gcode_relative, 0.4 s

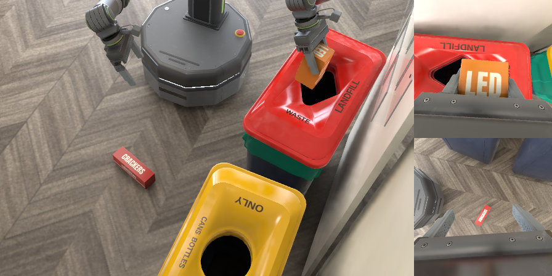R 618 72 693, -8 40 -91, 95 30 5, 110. L 444 604 792, 19 52 -84, 97 -20 9, 64. Camera 1461 661 1867, -50 -20 -84, -40 91 2

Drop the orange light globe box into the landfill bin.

T2 G91 G1 X-39.3 Y25.7 Z-16.9 A4.0 B3.6 C9.0 S61.6
